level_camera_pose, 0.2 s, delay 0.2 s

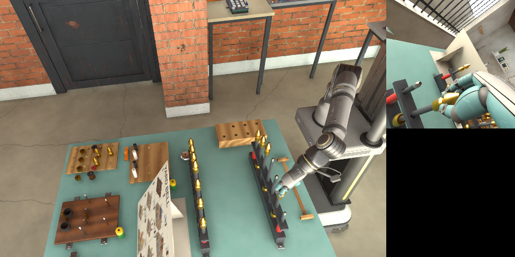R 248 853 502, -17 98 8, -88 -11 -46, 5, tips 14 31 103, 21 53 106, 5 44 102. Base. Camera 1070, -4 73 68, 100 5 0
R562713375483598508412489454005t500500500i500500500m500500500 B500500500

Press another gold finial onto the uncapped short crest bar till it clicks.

R562711376483598508412489454000t501506498i498494499m500501501
